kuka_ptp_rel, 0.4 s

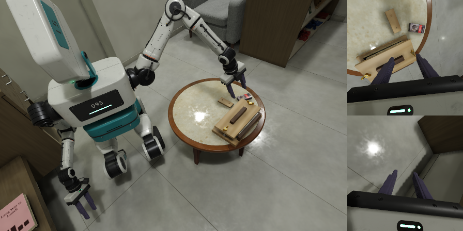R joints -35 6 12 119 18 -51 110, 333 -323 322, 57 0 -82, 71 -49 50, 50. L joints 12 138 -63 106 120 -33 -16, 216 694 620, 11 32 -94, -13 94 30, 70. Torso joints 14. Base. Camera 785 149 1364, -62 16 -77, 41 90 -14

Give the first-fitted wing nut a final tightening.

R: PTP_REL {A1 -0.01, A2 0.03, A3 0.02, A4 0.02, A5 0.07, A6 -0.01, A7 0.00}
L: PTP_REL {A1 -0.31, A2 3.91, A3 -0.94, A4 5.64, A5 -4.33, A6 4.34, A7 5.74}
